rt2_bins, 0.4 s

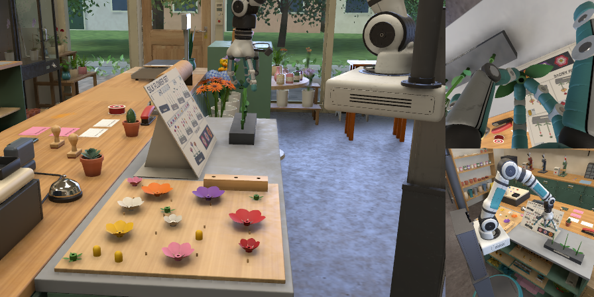R 543 -53 223, 3 1 -100, 84 55 3, 11, tips 0 -14 146, 97 -32 141, 9 11 146, -7 10 145, -97 -32 141. Base. Camera -220 1408 484, 47 -83 -29, -87 -50 1

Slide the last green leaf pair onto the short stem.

0 155 70 127 127 127 94 255 128 128 128 128 128 128 128 128 128 128 128 128 128 128 128 128 128 128
